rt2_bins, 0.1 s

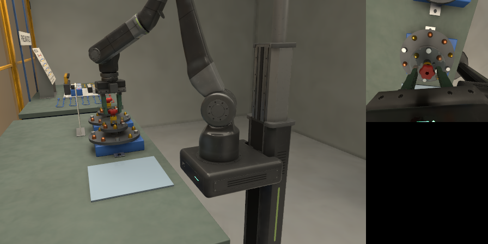R 395 -287 158, 0 0 -100, -98 -20 0, 47. Base. Camera 503 847 417, -33 -90 -27, -94 34 -2

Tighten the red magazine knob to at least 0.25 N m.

0 128 128 128 128 128 150 146 128 128 128
